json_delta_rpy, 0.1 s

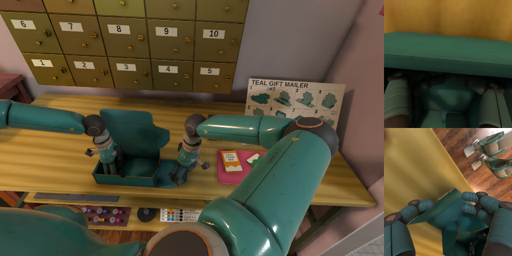R 449 -211 43, -9 14 -99, -80 57 16, 47, tips 0 -33 129, 12 31 131, -12 31 131. L 487 49 0, -3 -16 -99, 100 1 -3, 9, tips 0 13 126, 12 -14 126, -12 -13 130. Base. Camera 28 -230 651, 75 0 -66, 3 -100 4

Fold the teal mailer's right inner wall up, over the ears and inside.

{"right": {"position": {"x": -0.6, "y": 4.5, "z": 3.0}, "rotation": {"roll": 4.1, "pitch": -3.2, "yaw": 4.6}, "grip": 0.33}, "left": {"grip": 0.08}}
